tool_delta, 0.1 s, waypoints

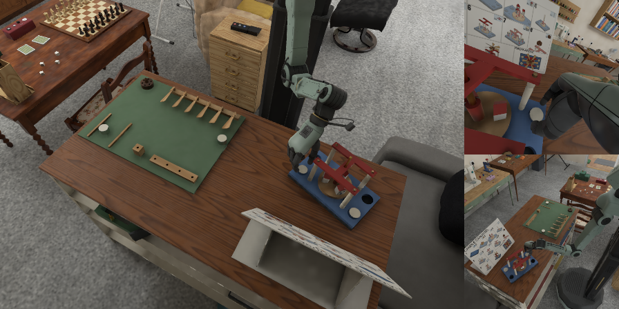R 280 909 585, 13 98 -18, -85 2 -53, 25, tips 19 25 148, 19 87 150, 8 52 88, -13 49 80. Base. Camera 1851, 2 82 57, 100 -2 0

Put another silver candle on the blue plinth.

R502500490499499500505t500496500i499502500m500500502r500500500 B500500500
